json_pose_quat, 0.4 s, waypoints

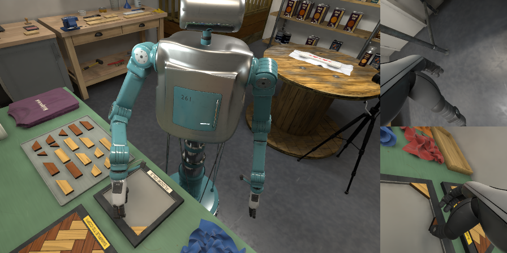R 479 -197 869, 0 0 -100, 98 20 0, 42, tips 15 18 124, 24 75 125, 6 75 125. L 152 391 575, -34 24 -91, -94 -1 34, 96, tips 15 12 123, 21 -106 124, 4 -106 125. Base. Camera 835 100 1680, -74 -12 -66, -22 97 7
{"right": {"position": [0.479, -0.197, 0.869], "rotation": [0.000, 0.634, 0.774, -0.001], "gripper": 0.042, "thumb": [0.015, 0.018, 0.124], "index": [0.024, 0.075, 0.125], "middle": [0.006, 0.075, 0.125]}, "left": {"position": [0.152, 0.391, 0.575], "rotation": [0.039, 0.678, -0.704, -0.207], "gripper": 0.096, "thumb": [0.015, 0.012, 0.123], "index": [0.021, -0.106, 0.124], "middle": [0.004, -0.106, 0.125]}, "base": [0.000, 0.000, 0.000]}

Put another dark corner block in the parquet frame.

{"right": {"position": [0.400, -0.322, 0.869], "rotation": [-0.001, 0.696, 0.718, -0.001], "middle": [0.006, 0.074, 0.125]}}
